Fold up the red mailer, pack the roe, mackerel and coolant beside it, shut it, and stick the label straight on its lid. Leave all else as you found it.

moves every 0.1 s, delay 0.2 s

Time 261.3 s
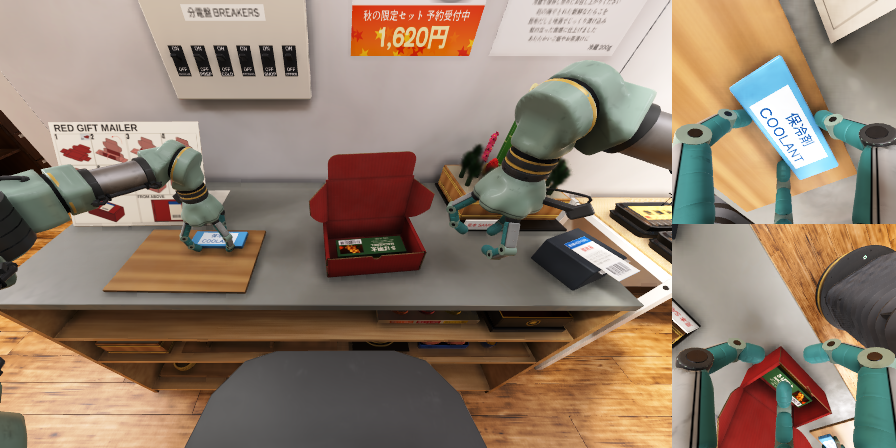C542 R568580327499600505410501457046t500469633i527516633m473516633e625536286 L417618364500600500502500600079t500547645i541476645m459476645e385548301 E500542

Lt500482497i484512497m517512497
Lt500478493i483514496m517513496
Lt500480494i486514497m513513497
Lt500481494i488514497m512514497
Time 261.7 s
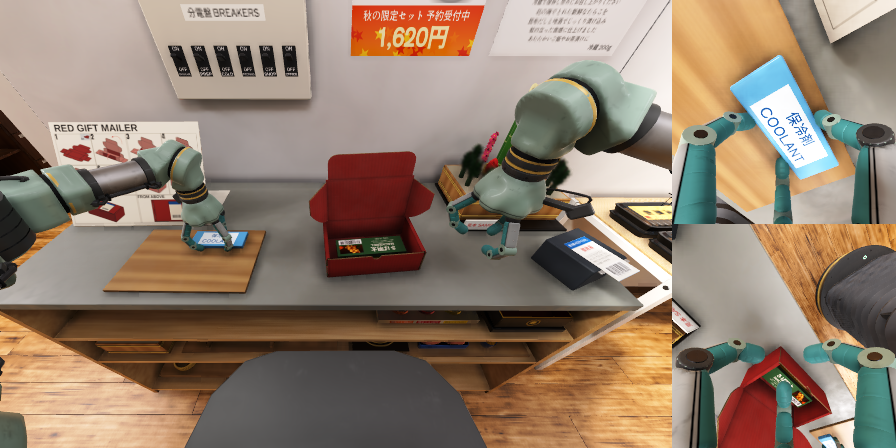C542 R568580327499600505410502457046t500469633i527516633m473516633e625536286 L417618364500600500502500600070t500546646i535477646m465477646e385548301 E500542

Lt500482495i489514497m511514497
L500498499i486511496m514511496
L500494499t500483496i487510497m513511497
L501481497m512510497
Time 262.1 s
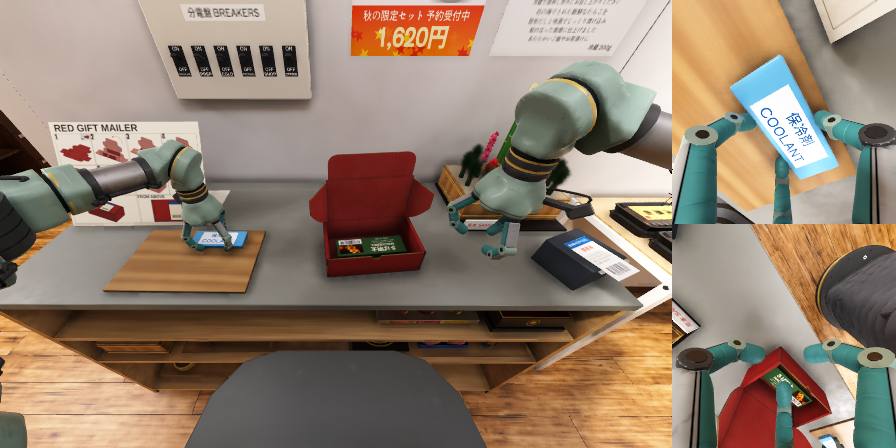C542 R568580327499600505410502457046t500469633i527516633m473516633e625536286 L417618364500600500502500600069t500546645i535477646m466477646e385548301 E500542

L504461495501499500500t500484496i492510498m510512497
L514448484501498500500i495511498m506511497
L529444469500497500500m505511498
L544452455500496500500t500485497i496511498m504511498
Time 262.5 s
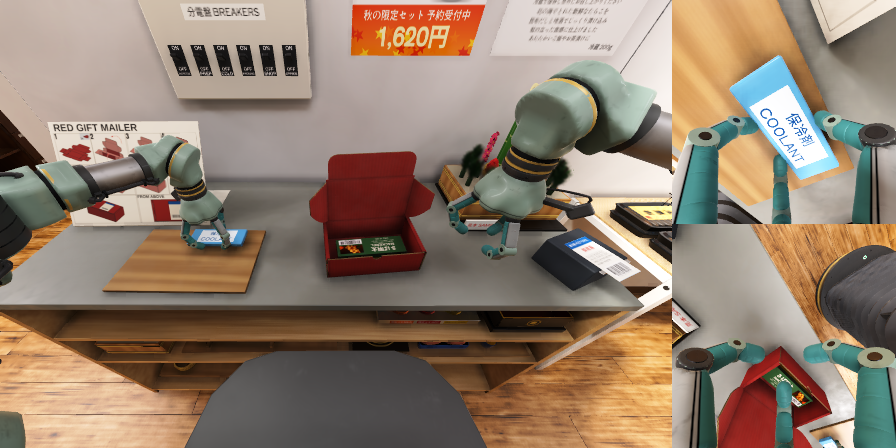C542 R568580327500600505410502457046t500469633i527516633m473516633e625536285 L418612363500600500502500600065t500545645i530477645m470477646e384544300 E500542

L554462448499495500500
L560472446i497511499m503511499
L564479447499496500500
L567485450499497500500
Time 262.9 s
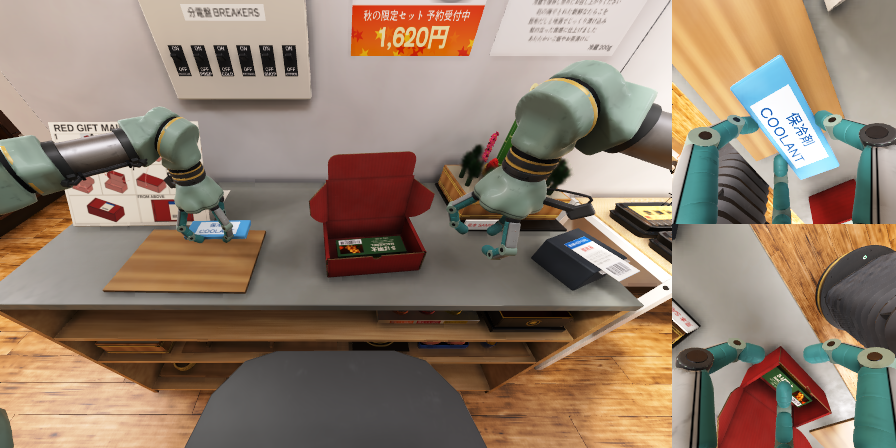C542 R568580327499600505410502457046t500469633i527516633m473516633e625536286 L428598352500600501499499600065t500546645i530477646m470478645e383538298 E500542

L570489456500496500500i497512498m503511498
L572492467
L573495481
L575497494499498499500t500483496i492509497m507509497
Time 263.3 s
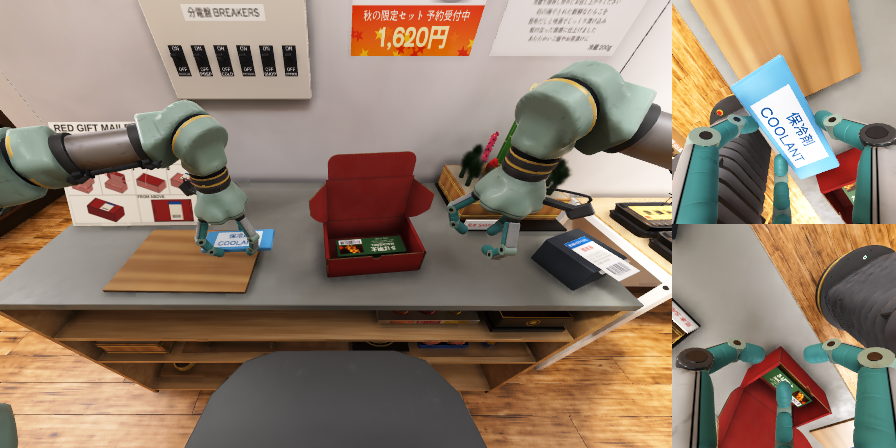C542 R568580327499600505410502457046t500469633i527516633m473516633e625536286 L451593335500600500494500600065t500546645i531478646m470478646e391535304 E500542

L577498502
L580498506
L581498508
L580499509
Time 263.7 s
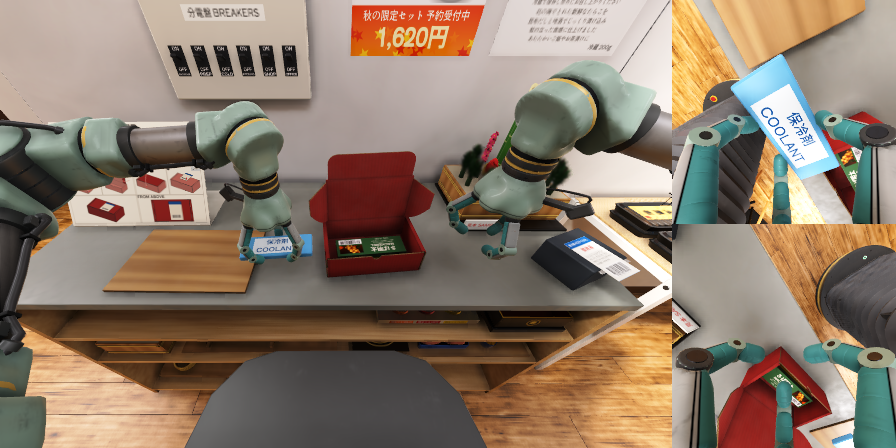C542 R568580327499600505410502457046t500469633i527516633m473516633e625536286 L475592333500600500492500600065t500546645i530477646m470477645e410534315 E500542

L579499510t500484497i494510498m506509498
L578500517
L578503528
L568510538501499500500
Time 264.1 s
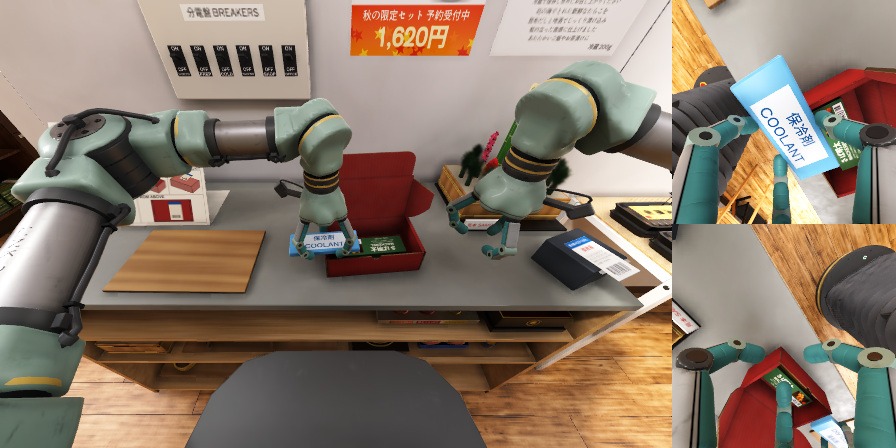C542 R568580327499600505410501457046t500469633i527516633m473516633e625536285 L500592336500600499492501600065t500546645i530477646m470477645e435534321 E500542

L550521542
L529523536
L512517523
L502508511
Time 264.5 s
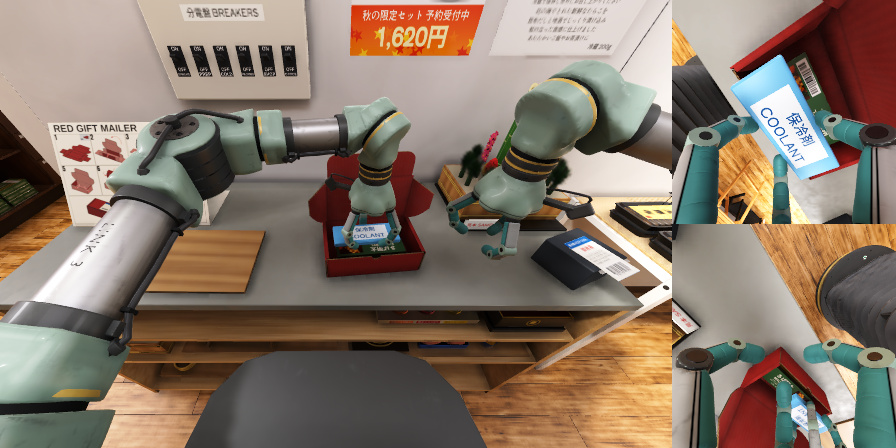C542 R568580327499600505410501457046t500469633i527516633m473516633e624536286 L521596347499600499491501600065t500546645i530477646m470477645e457537322 E500542

hold
hold
hold
Lt500485497i495510498m505510498
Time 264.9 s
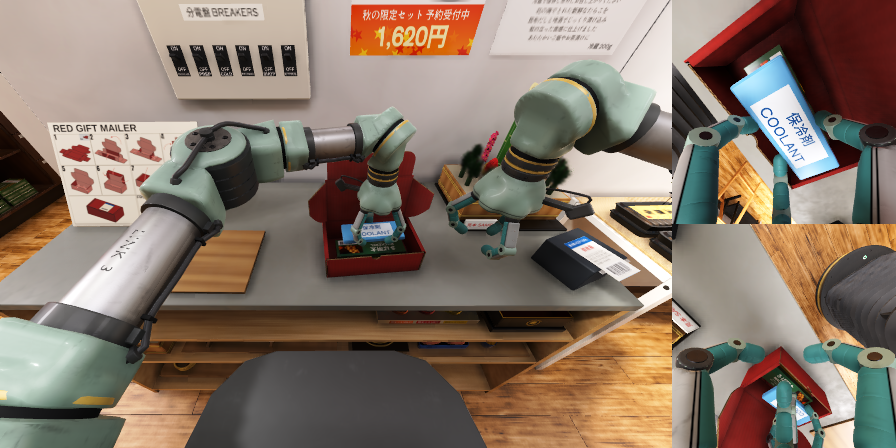C542 R568580327499600505410502457046t500469633i527516633m473516633e624536286 L523600351500600500491500600065t500546645i530477646m470477645e459539321 E500542

hold
hold
L497498499
hold
hold
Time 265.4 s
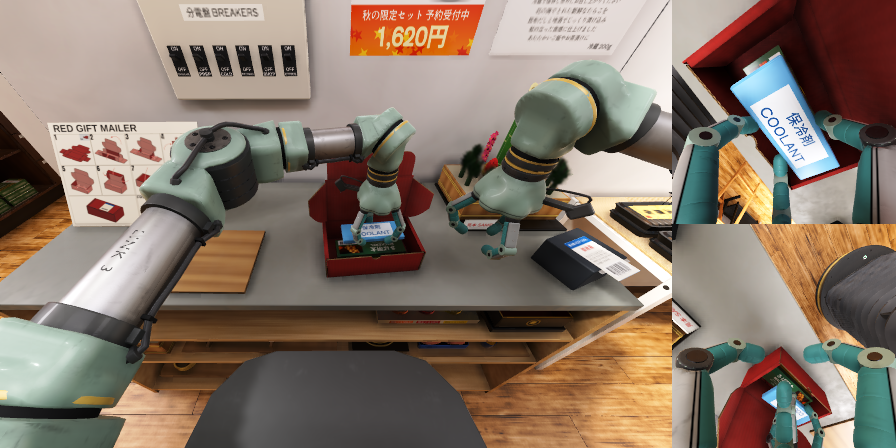C542 R568580327499600505410501457046t500469633i527516633m473516633e624536286 L523600352500600500491500600065t500546645i530477646m470477645e459539321 E500542

hold
hold
L500514499
L500527499
L500533498
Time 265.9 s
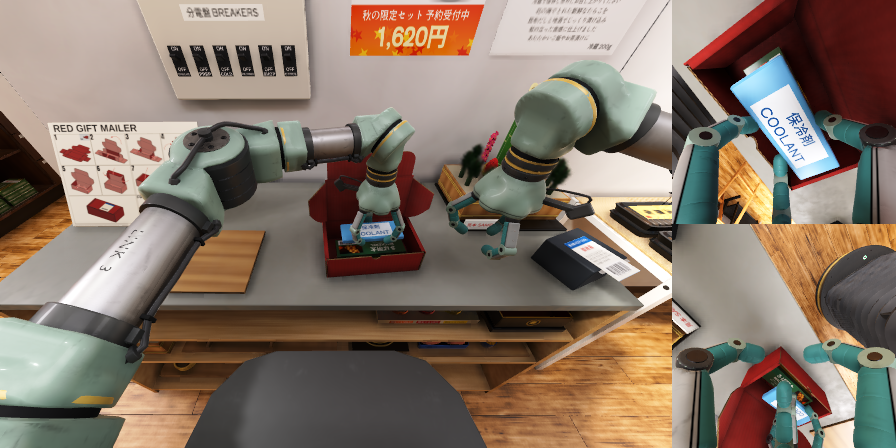C542 R568580327499600505410501457046t500469633i527516633m473516633e624536286 L522600352500600500491500600065t500546645i530477646m470477645e458539322 E500542

L500527498
L499517499
L499510498i495511498
L499505499
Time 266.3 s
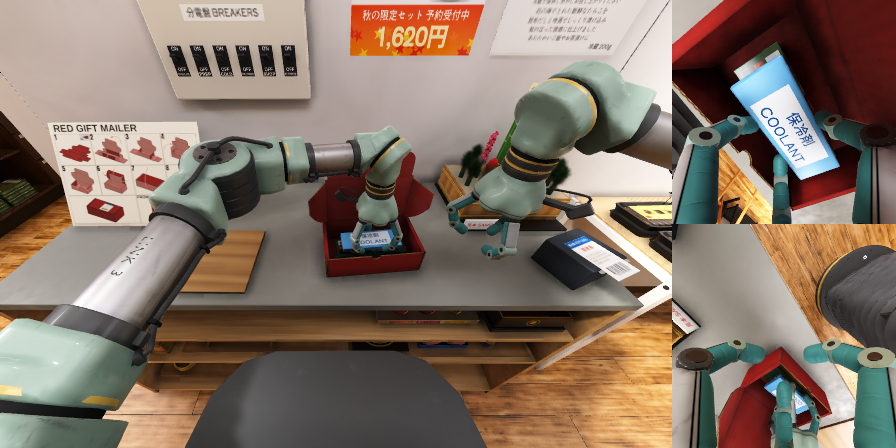C542 R568580327499600505410501457046t500469633i527516633m473516633e624536286 L523608352500600500491500600065t500546645i530477646m470477645e459544322 E500542

L499502499
Li494508498m505509498
hold
hold
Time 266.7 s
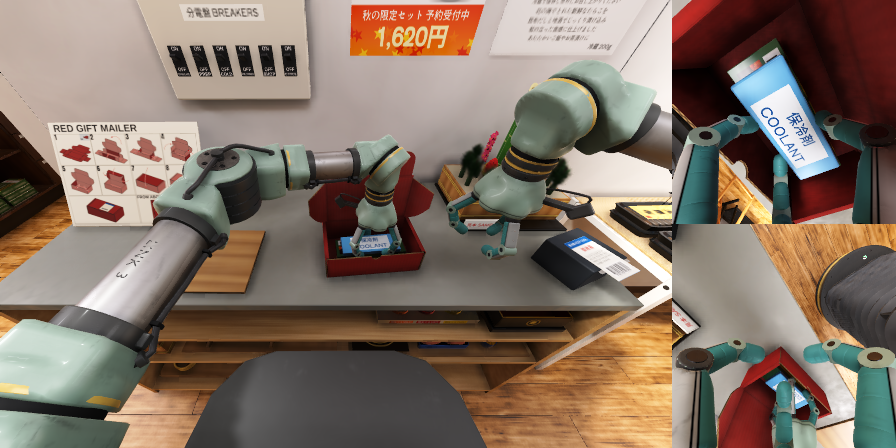C542 R568580327499600505410501457046t500469633i527516633m473516633e624536286 L523611352500600500491500600065t500546645i531478646m470477645e459547322 E500542

Lt500492499i497505499m503504499
Lt500501500i500501500m500501500
Lt500502502i501500501m499499501
Lt500502502i503499501m497499501
Lt500503501i504498501m496498501
Lt500506500i509496501m491497501
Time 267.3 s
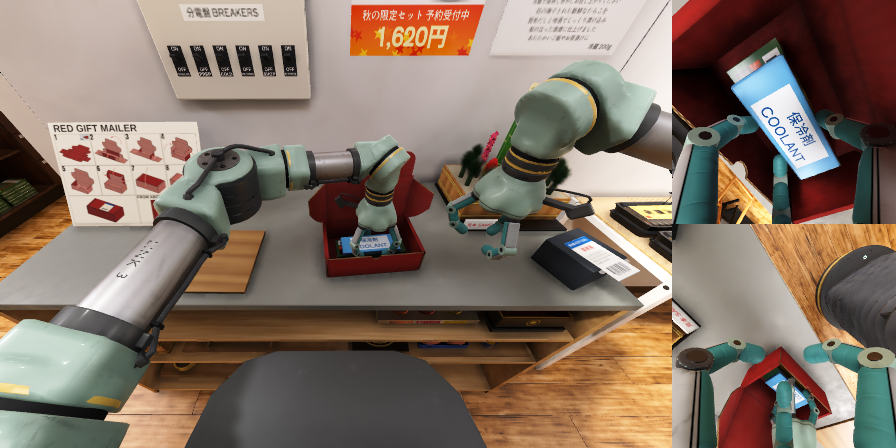C542 R568580327499600505410501457046t500469633i527516633m473516633e624536286 L523611352500600500491500600068t500549645i531477646m470477646e459547322 E500542

Lt500507499i512496500m488496500
Lt500504500i511498500m489498500
Lt500501500m492499499
Li504500500m495500500
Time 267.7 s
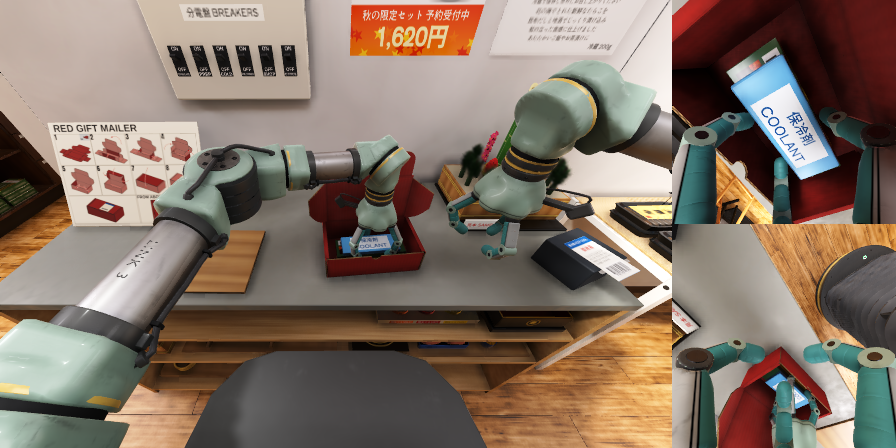C542 R568580327499600505410501457046t500469633i527516633m473516633e624536286 L523611352500600500491500600086t500555646i541473647m460473647e459547322 E500542

Lt500499500
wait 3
Li501500500
hold
L499496498
L499490498
L499480498
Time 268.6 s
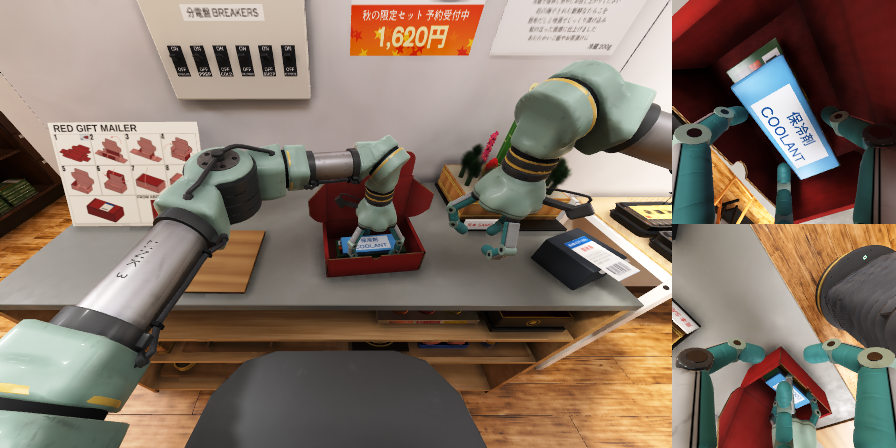C542 R568580327499600505410501457046t500469633i527516633m473516633e624536286 L523611352500600500491500600092t500555646i547473647m453473647e459547322 E500542

L499469499
L493462491
L483461476
L466466461
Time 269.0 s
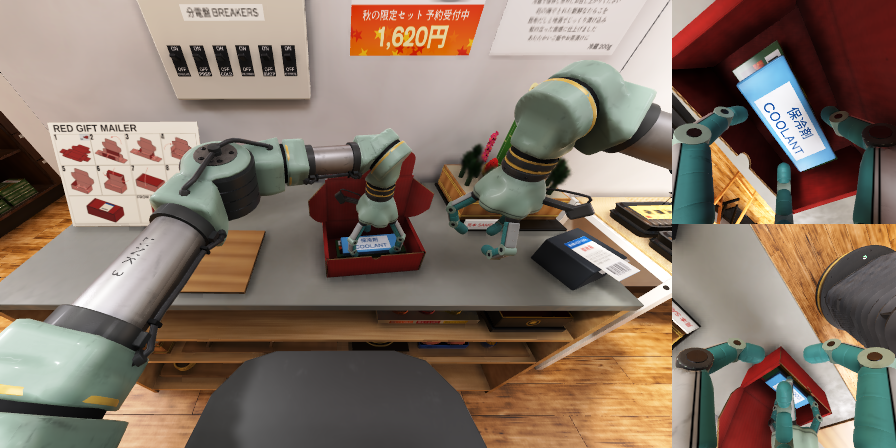C542 R568580327499600505410501457046t500469633i527516633m473516633e624536286 L523607352500600500491500600092t500555646i547473647m453473647e458544322 E500542

L449475452
L434485455500492500500
L426493464499481500500e422503494
L420497473499470500500e420508489
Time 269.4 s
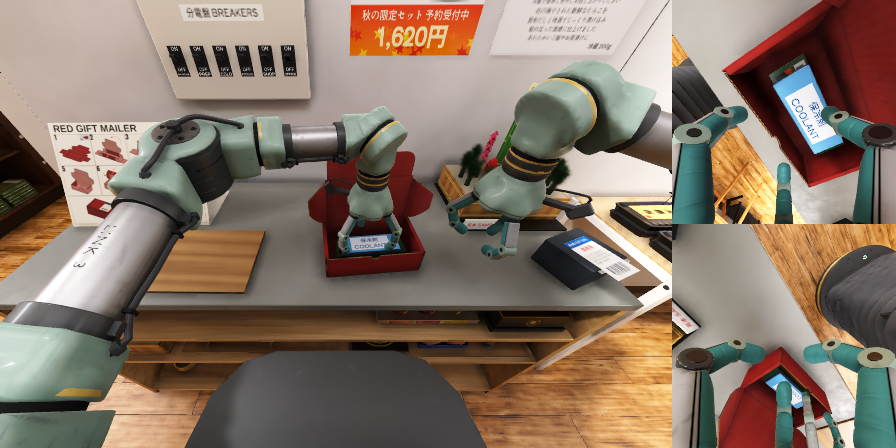C542 R568580327499600505410501457046t500469633i527516633m473516633e624536286 L512596341500600501491499600092t500555646i547473647m453473647e441535322 E500542

L417499480499463500500e420512484
L417499483498460499500
L419499484497459497500
L423496484493459492500
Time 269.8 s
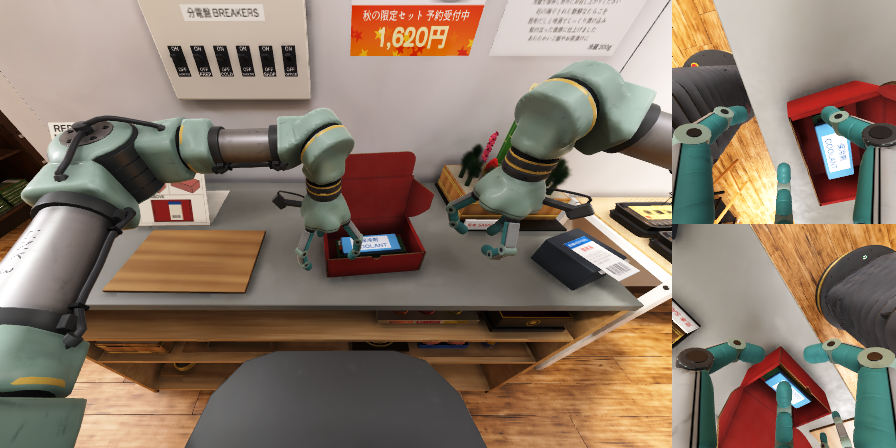C542 R568580327499600505410501457046t500469633i527516633m473516633e625536286 L488595333500600500461500592092t500555646i547473647m453473647e416538318 E500542

L427492484489459484500
L431485483485459477500
L433477483483458472500
L436469482483458471500
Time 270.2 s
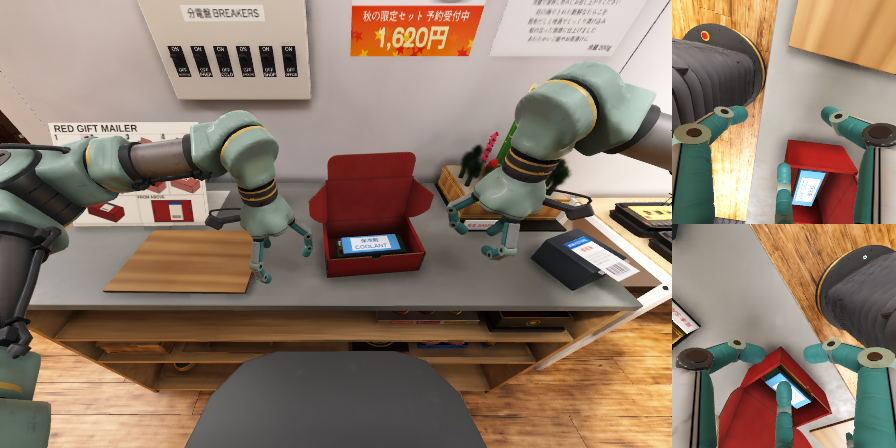C542 R568580327499600505410501457046t500469633i527516633m473516633e625536286 L465594328512599495426512566092t500555646i547473647m453473647e389546305 E500542

L439462481483458470500
L443456480483458470500
L447451479483458470500
L458456482486465475500
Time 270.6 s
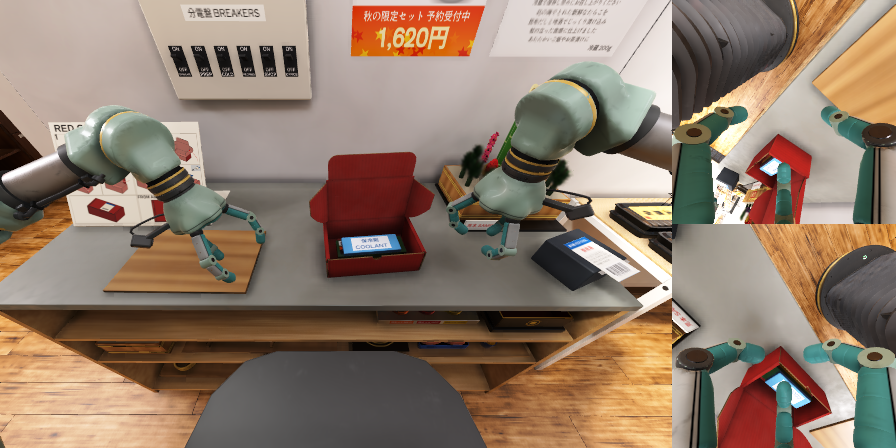C542 R568580327499600505410501457046t500469633i527516633m473516633e625536286 L449586324541591490414542529092t500555646i547473647m453473647e372552287 E500542

L474470487491478483500
L488485493
L497494498498497497500
hold
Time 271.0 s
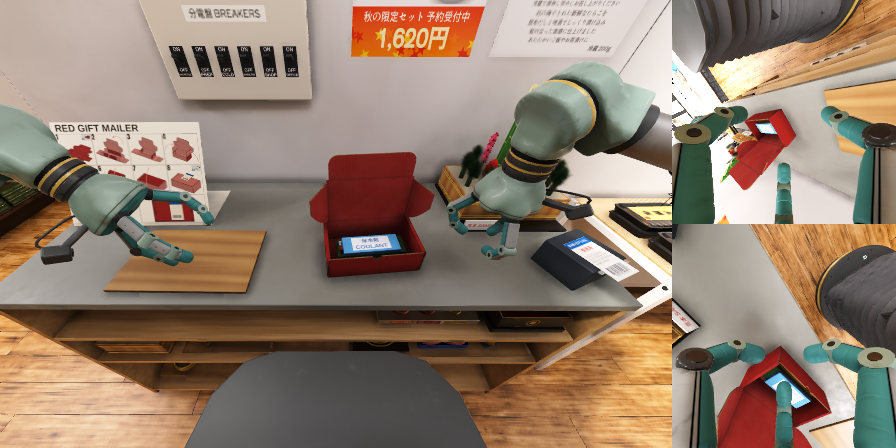C542 R568580327499600505410502457046t500469633i527516633m473516633e626536286 L435572319567574499427567487092t500555646i547473647m453473647e359554265 E500542

hold
hold
B502492497
B506478493
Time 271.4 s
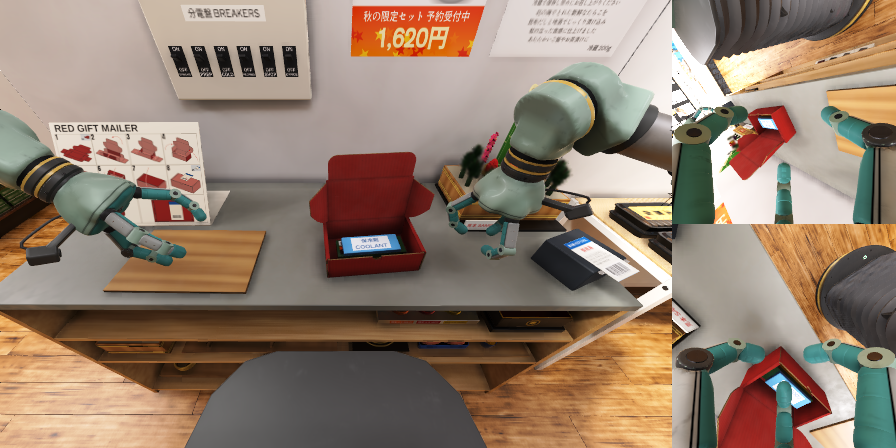C542 R568580327500600505410502457046t500469633i527516633m473516633e625536286 L434571318569572500429569484092t500555646i547473647m453473647e359554263 E500542

B509461488
B512449484
B513443481
B513444481
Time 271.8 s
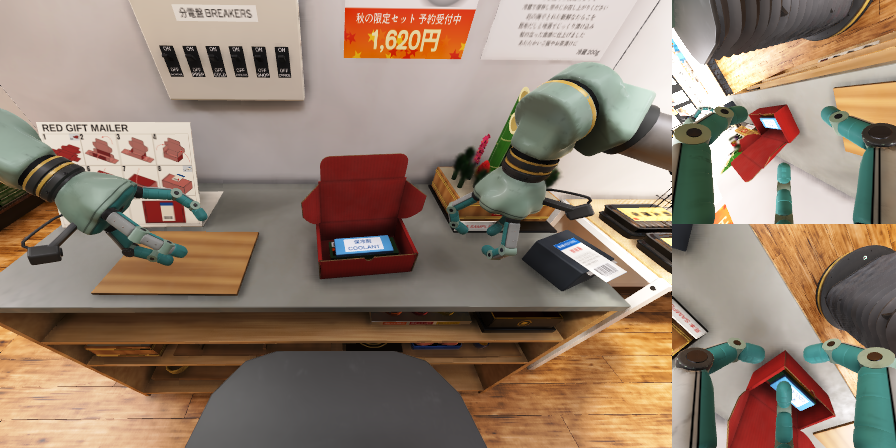C542 R570579328500600505410502457046t500469633i527516633m473516633e629536286 L435571319570571500429569484092t500555646i547473647m453473647e362554264 E500542

B511450483
B509462487
L495500497 B505478493
hold
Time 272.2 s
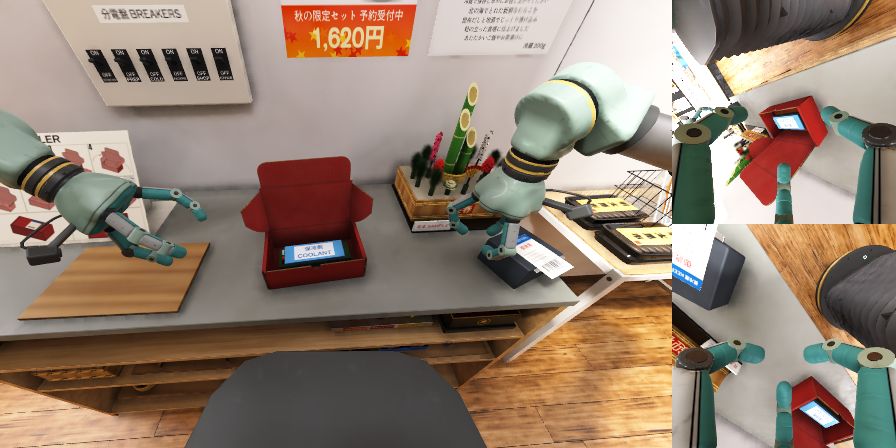C542 R568581327499600504410501457046t500469633i527516633m473516633e623536285 L433571318569572499428568484092t500555646i547473647m453473647e357554262 E500542

hold
hold
hold
hold
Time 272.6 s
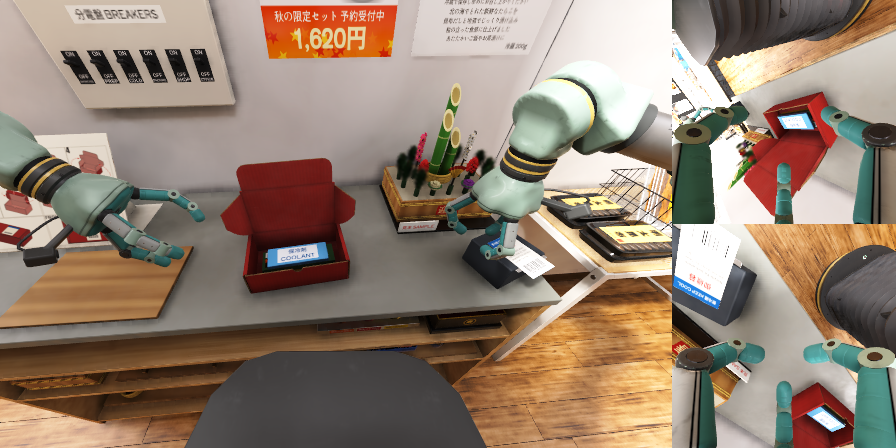C542 R567580327499600505410502457046t500469633i527516633m473516633e624536286 L433571318569572500429568484092t500555646i547473647m453473647e358554262 E500542

hold
hold
hold
hold
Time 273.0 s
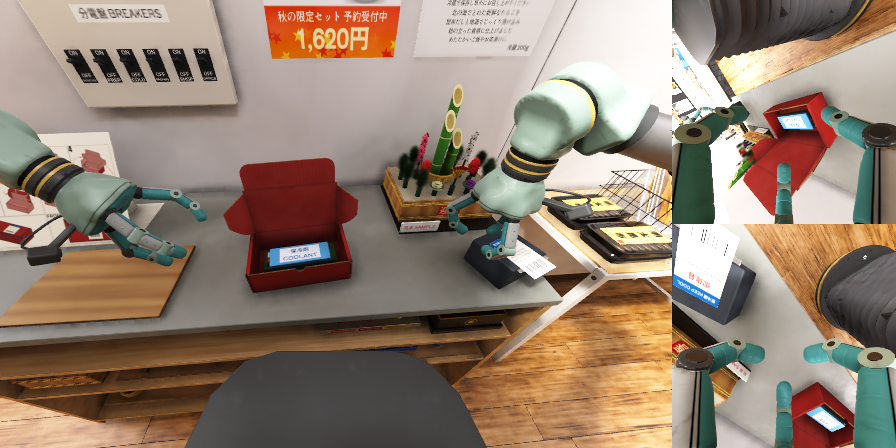C542 R568580327499600505410501457046t500469633i527516633m473516633e625536286 L434571318569572499429568484092t500555646i547473647m453473647e358554263 E500542

R482490510495503508500t500496504i507504509m492505509 L498497512
R464482521491506516500t500486513i512507513m488507513 L497496525
R448477531487508523500t500478513i518511512m481511512 L495495536
R442478536485509525500t500482508 L495496539
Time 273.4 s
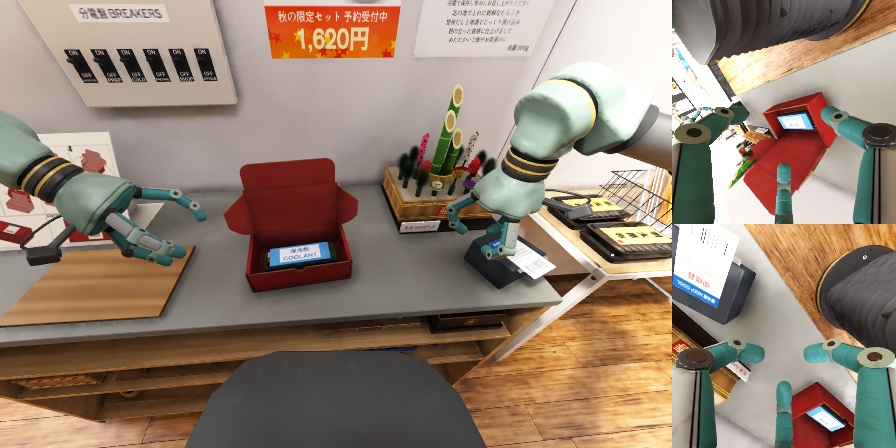C542 R566579329496600503409498458054t500466635i531518638m469518638e623536289 L434571320569572500429569484092t500555646i547473647m453473647e359554265 E500542

R441481537485509526500 L495497538
R442484537485509526500 L496498536
R443489537485509527500 L496498534
R444493538485509527500 L498498533
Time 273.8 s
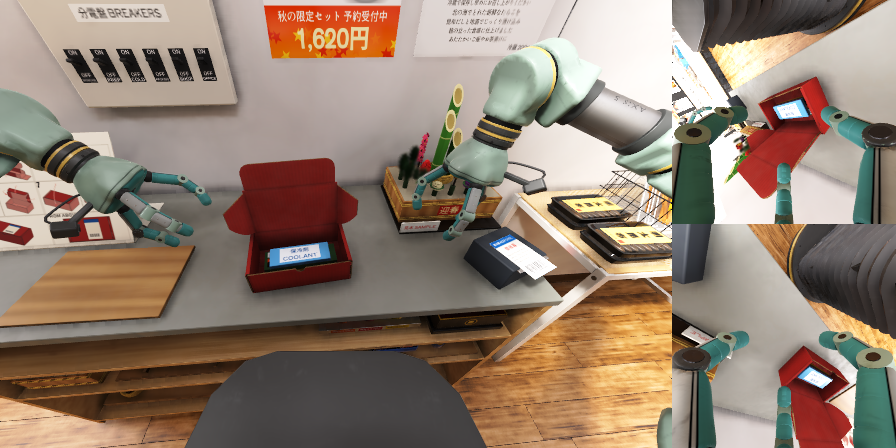C542 R550573338474596490410472468090t500447647i546527647m454527646e615538298 L432570330570572499429569484092t500555646i547473647m453473647e363554272 E500542

R444496540486509525500 L504500532
R445499541488509522500 L510502532
R445504542491506516500 L518505532
R448508540 L522506530
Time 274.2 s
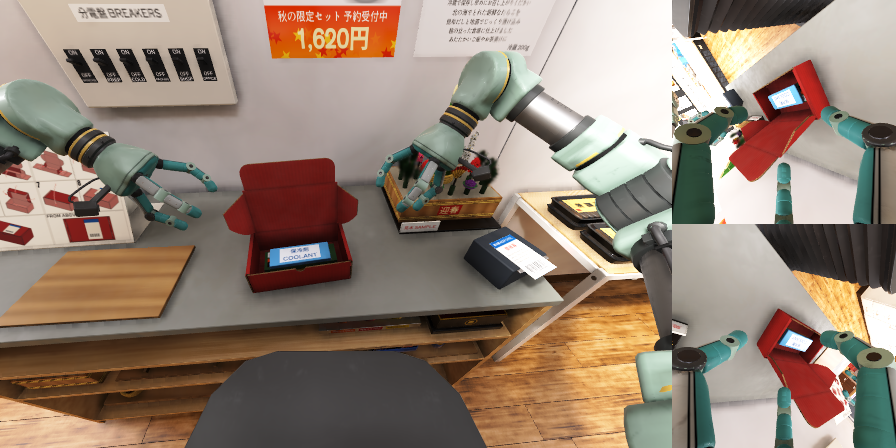C542 R531570350447582479419443483092t500446646i546527647m453527647e602545309 L431570341570572499429569484092t500555646i547473647m453473647e367553280 E500542

R462508529 L519505521
R478505515
L505500503
R499498499
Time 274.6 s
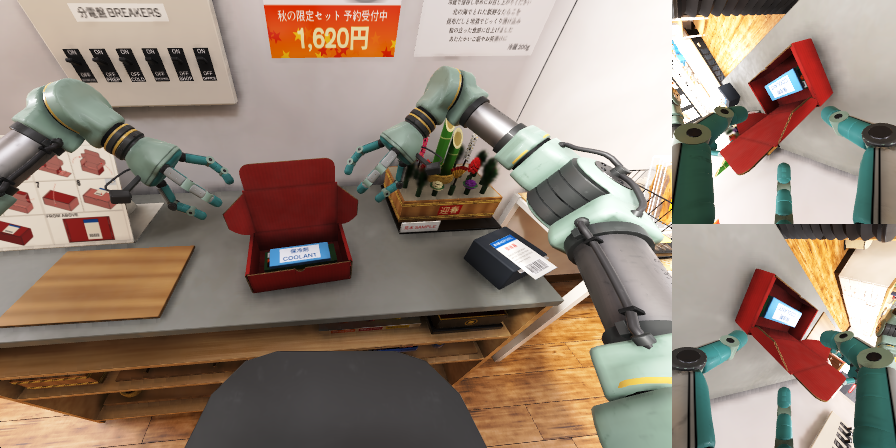C542 R514572363435572475428432492092t500446646i546527647m453527647e584548317 L438572351569572499429568484092t500555646i547473647m453473647e374553289 E500542

R501498498501501500500
hold
hold
hold
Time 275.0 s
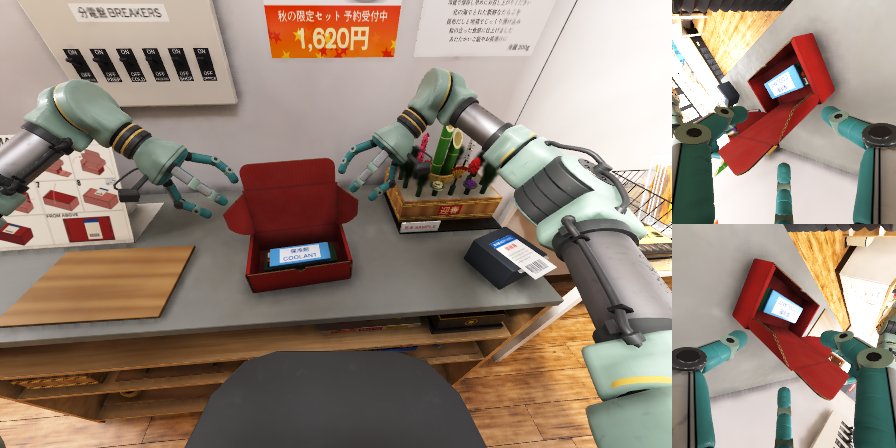C542 R513572364435572476428432492092t500446646i546527647m453527647e583549318 L438572352569572499429568484092t500555646i547473647m453473647e374554290 E500542

hold
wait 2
R502499498 L503498498
R503499498 L504498498
hold
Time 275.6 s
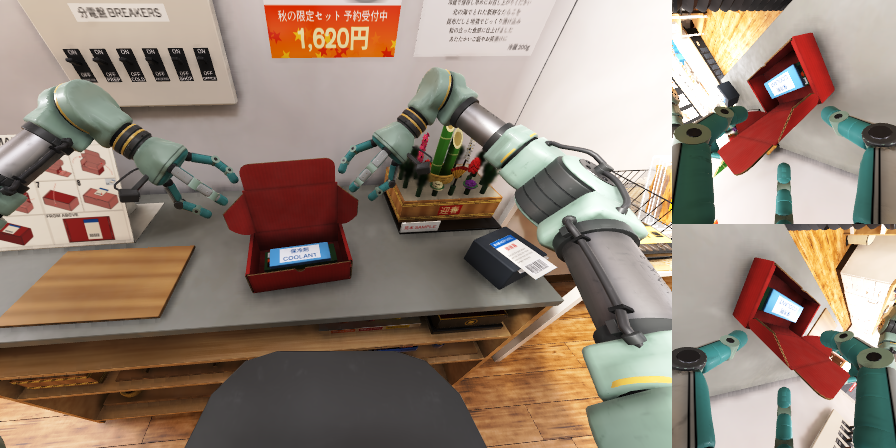C542 R513572364435572477427432492092t500446646i546527647m453527647e583549318 L438572352569572500429569484092t500555646i547473647m453473647e374554290 E500542

hold
hold
hold
R490503496 L511503499
R479508494 L521507500
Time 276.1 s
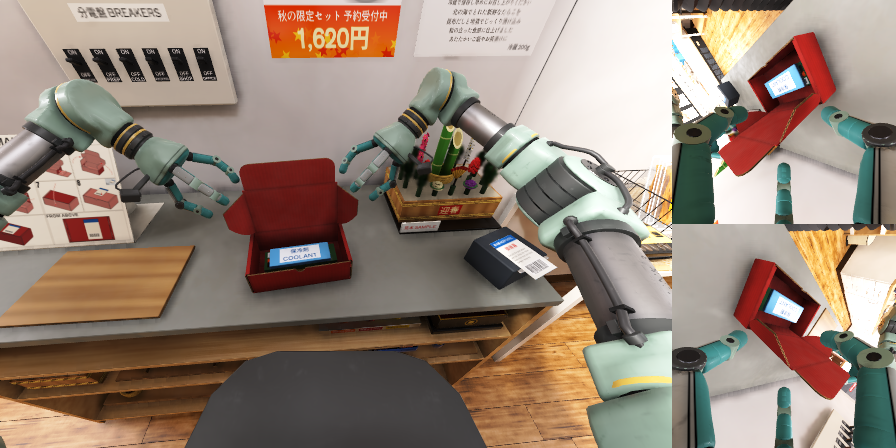C542 R513572364435572477427432492092t500446646i546527647m453527647e584549318 L439572352569572500429569484092t500555646i547473647m453473647e374554290 E500542

R471510492500499500500 L529510502
R471510492 L530509502
R476507486501499501500 L527506496501500500500
R482504480503499501500 L524503487502500500500
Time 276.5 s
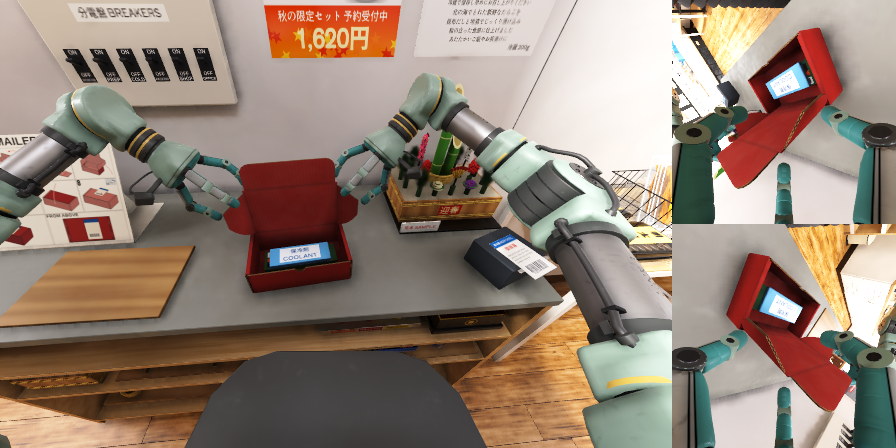C542 R506575363435572476427432492092t500446646i546527647m453527647e581551319 L446575353569572499429568484092t500555646i547473647m453473647e376556292 E500542

R486502477504499502500 L523501483504501500500
R487501477505499502500 L523501483505501500500
R486502480505498502500 L521502487505502501500
R487503484505498501500 L519503491505502501500t500499501
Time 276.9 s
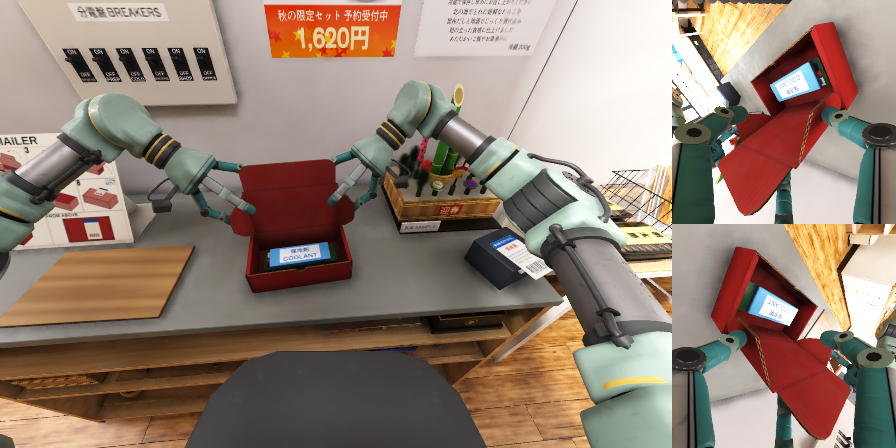C542 R500576357434572478428431488092t500445646i546527647m453527647e582555318 L453576349569572501429569487093t500555646i547473647m453473647e376558292 E500542

R490506484507497502500 L516505490507503501500
R494509483510497502500 L513509486510503501500
R499513481513496503500t500501501 L509513483514504502500t500498500m500499500
R502516479516495503500 L507516480517505502500
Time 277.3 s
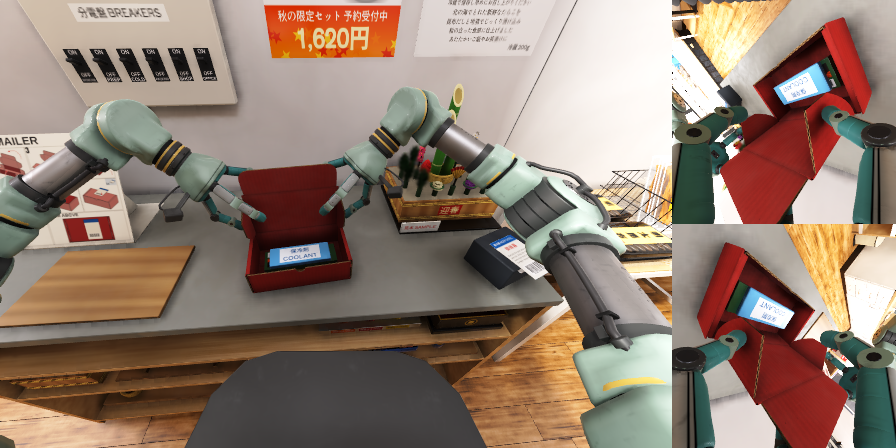C542 R497578353434573482429432482093t500445646i546527647m452527646e584558317 L458578346568573505427568494093t500555647i547473647m453473647e376560292 E500542

R504518478518494504500 L506518479518506503500
R504520478519493504500 L505519478519506503500t500499500
R504520478519493504500t500501500 L504520479519506503500
R504521479519494503500 L504521479519506504500
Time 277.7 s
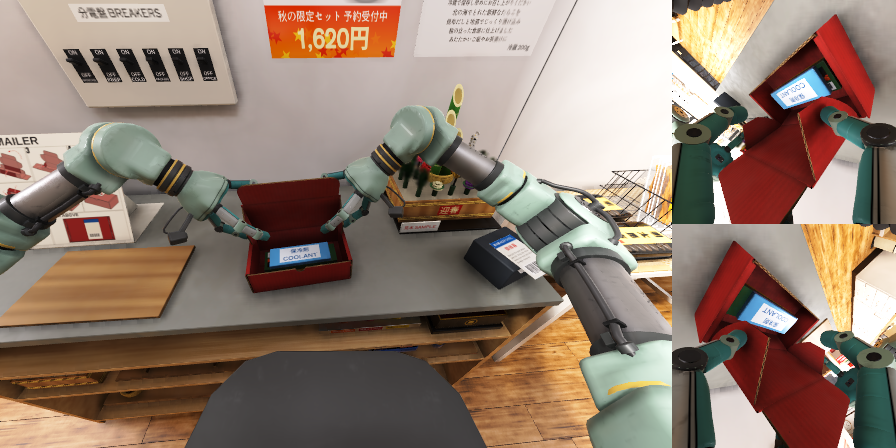C542 R497583348433573490432434468094t500445647i546527647m452528646e589563315 L459583341567573513426566508093t500554647i547473647m452472647e373562288 E500542

R504521481519494503500m502499501 L503521481519506504500m501501500
R504521483518494502500t500501500 L503520483517506504500
R508518485514495499500 L499517484512505506500
R512514487509497496500i499499500m502499500 L494514484507503508500
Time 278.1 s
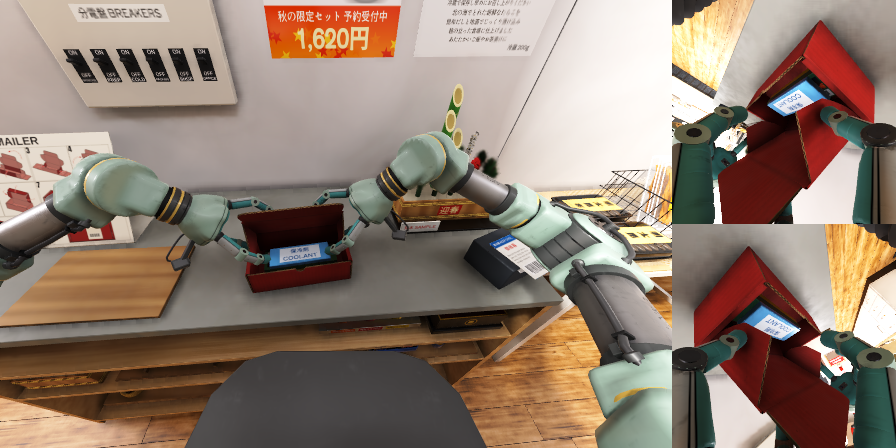C542 R498590342431572503438442448094t500445647i546527647m452528647e598571310 L460590335565572526424559528093t500554647i547473647m452472647e367566279 E500542

R518511489505499492500t500505500i495496500m506497500 L488511483503501510500
R523509491504500490500t500506499i492495499m509495499 L483510483501500511500
R530503495 L480511483500500511500t500501500
R535495499t500497500i505503500m501499500 L480513483500500511500t500501500
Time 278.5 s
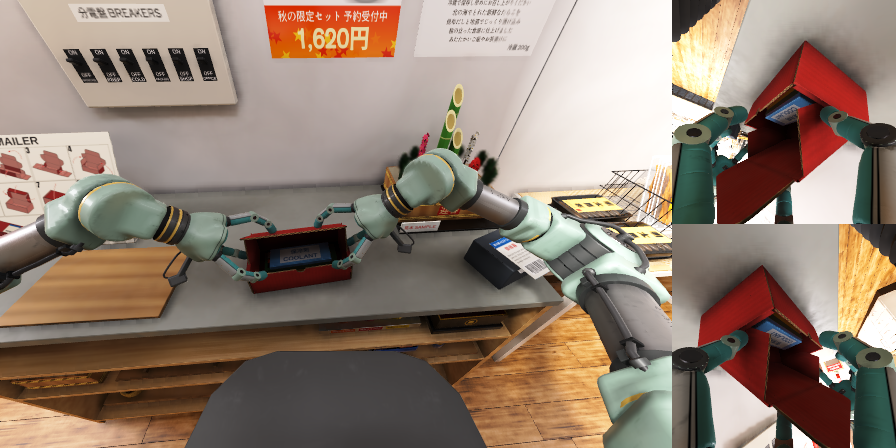C542 R503595338435576507436450442088t500449647i543524647m452528647e602571307 L457595330559576529420550533093t500554647i547473647m452472647e365565275 E500542

R540486502 L482514484500500510500
R541480502 L485515485500500508500m504503500
R530483501t500498500m498501500 L489512489500500506500m506504500
R517489500 Lm507504500
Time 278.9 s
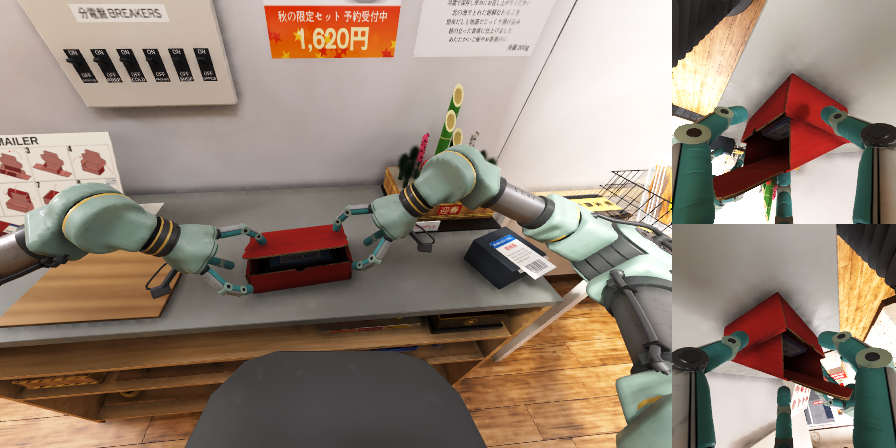C542 R514593338438578508434454441091t500446647i546527647m454526647e610568302 L450599326550581529415541533096t500555647i547473647m448470646e363564271 E500542

Lm508505500
Lm509505500
R501498499
Lm509505500
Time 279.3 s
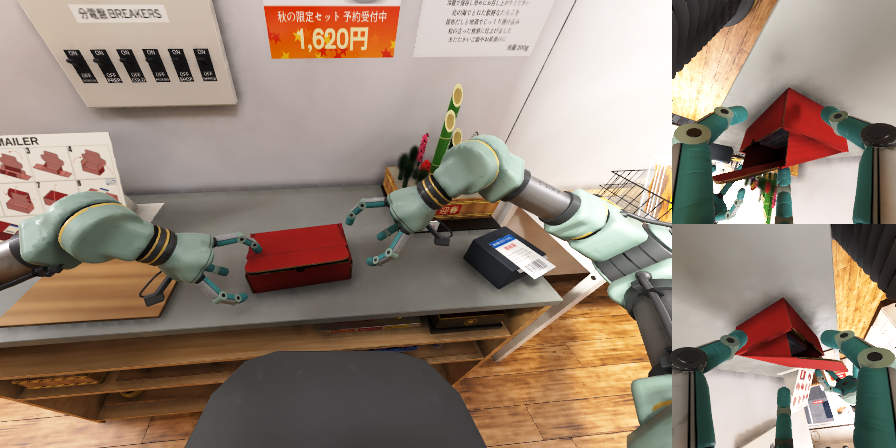C542 R518590339438578508434454441093t500446647i547527647m453527647e612566301 L449601325548583529414538533095t500555647i547473647m450471646e362564270 E500542

Rt500498500i501501500m498501500
R503480500t500490500i509505500m491505500 Lm508505501
R508456501t500482500i516509500m484509500
R509442501500500499500t500476500i521512500m479512500 Lm508505501
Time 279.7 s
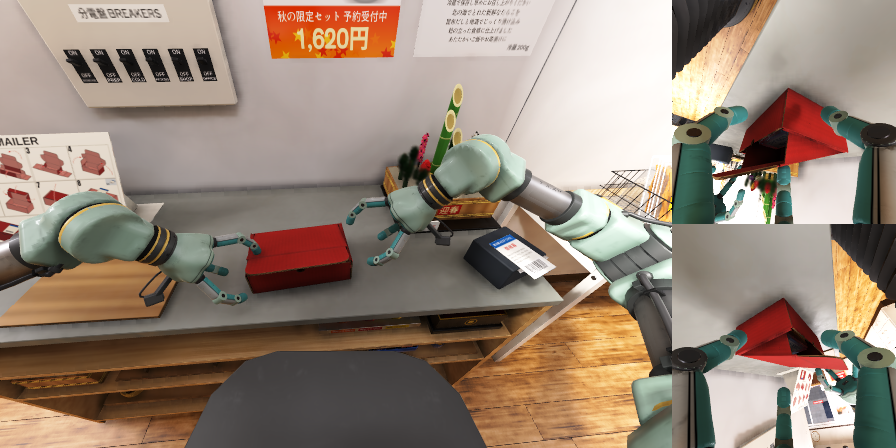C542 R518590339438578508434454441098t500443647i549528647m451528647e613565300 L449601324548583529414538533093t500555647i547473647m452472646e362564270 E500542

R508445500499499497500t500485500i516510499m484510499 Lm507505500
R501462500496498492500t500493500
R492478502492495484500t500495500
R482491503489494477500t500497499i501500500 Lm506503500
